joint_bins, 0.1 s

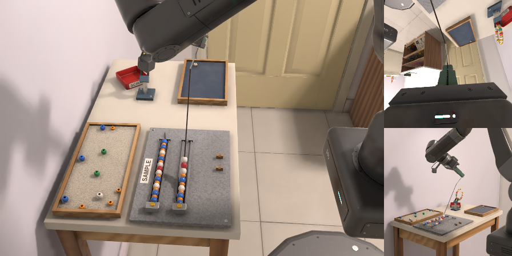R joints -7 35 89 -38 90 -42, 481 -137 258, -36 -67 -65, 88 -47 0, 1. Torso joints 484. Base. Camera 443 575 637, 6 -75 -66, -100 -7 0

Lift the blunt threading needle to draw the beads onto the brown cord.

133 130 127 133 124 131 0 128 128 128 128
